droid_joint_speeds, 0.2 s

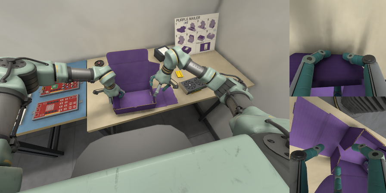R joints 53 40 -53 101 -144 114 104, 494 -185 89, 1 26 -97, 3 97 26, 81, tips 0 -48 147, 42 24 147, -42 25 146. L joints 88 18 -119 88 -119 69 92, 533 86 24, 12 2 -99, 82 57 11, 39, tips 0 23 143, 26 -15 148, -25 -16 141. Torso joints 443. Base. Head -13 55. Camera 97 -17 627, 55 -12 -82, -22 -98 0

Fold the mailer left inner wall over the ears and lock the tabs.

[-0.05, -0.01, 0.00, -0.03, -0.02, -0.05, 0.00, 0.43, 0.000, 0.000, 0.000, 0.000, 0.000, 0.000, 0.000, 0.000, 0.000, 0.00, 0.00, 0.00, 0.00, 0.00, 0.00, 0.00, 0.74, 0.000, 0.000, 0.000, 0.000, 0.000, 0.000, 0.000, 0.000, 0.000, 0.000, 0.000, 0.000, 0.00, 0.00, 0.00]
